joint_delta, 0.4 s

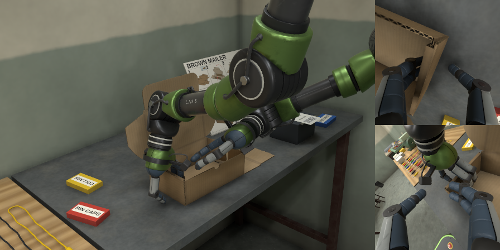R joints -22 -7 71 95 -69 9, 414 93 124, 52 73 -44, 63 -68 -38, 45, tips 0 -31 145, 12 30 146, -12 31 146. L joints -15 11 61 -24 -79 -65, 502 116 25, 6 -27 -96, -5 96 -28, 44, tips 0 30 146, 12 -30 147, -12 -33 147. Torso joints 797. Base. Camera -101 785 575, 57 -73 -38, -80 -60 -5

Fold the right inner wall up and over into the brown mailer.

R538492537404459476499t500501500i500500500m500500500 L501483568503454479501t500503500i500500500m500503500 B500500500
